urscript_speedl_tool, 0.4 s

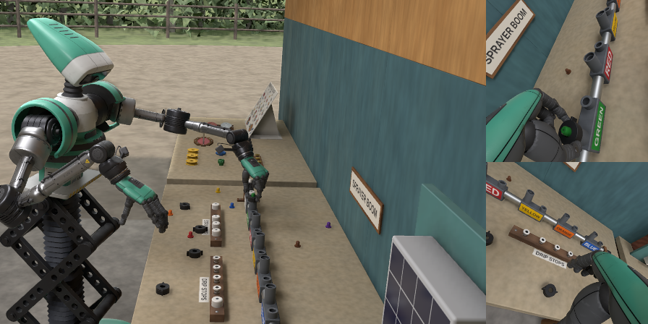R -242 603 1439, 0 100 0, 98 0 -18, 96, tips 15 -12 123, 21 106 124, 4 106 125, -13 107 122, -28 104 102. L 64 684 1916, 1 100 0, -69 1 72, 17, tips 17 -25 124, 15 -70 125, 6 -45 63, -10 -43 56, -22 -41 51. Base. Camera 1632, 1 28 96, 100 -4 0

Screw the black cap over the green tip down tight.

speedl(in_tool([0.000, 0.000, 0.000, 0.00, 0.00, 0.00]), a=5) # right
rq_move(0) # right
set_thumb([0.000, 0.000, 0.000]) # right
set_index([0.000, 0.000, 0.000]) # right
set_middle([0.000, 0.000, 0.000]) # right
set_ring([0.000, 0.000, 0.000]) # right
set_little([0.000, 0.000, 0.000]) # right
speedl(in_tool([-0.001, 0.000, -0.006, 0.00, 0.00, 0.00]), a=5) # left
rq_move(201) # left
set_thumb([0.014, 0.048, 0.014]) # left
set_index([-0.008, -0.053, 0.013]) # left
set_middle([0.000, 0.000, 0.000]) # left
set_ring([0.000, 0.000, 0.000]) # left
set_little([0.000, 0.000, 0.000]) # left
set_base([0.000, 0.000, 0.000])
